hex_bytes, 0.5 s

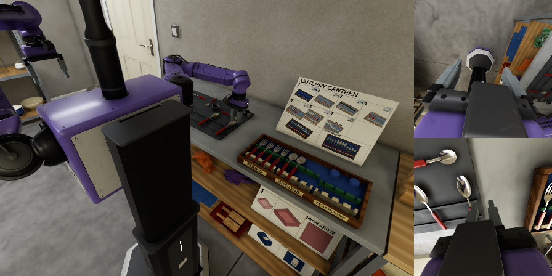R 166 547 893, 0 100 -1, 75 -1 -66, 25. L -619 304 788, 0 100 0, 67 0 74, 94. Base. Camera 1486, 2 60 80, 100 -3 0

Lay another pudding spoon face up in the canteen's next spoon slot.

68E23D83A800800800BCB800800800800800800000800800800
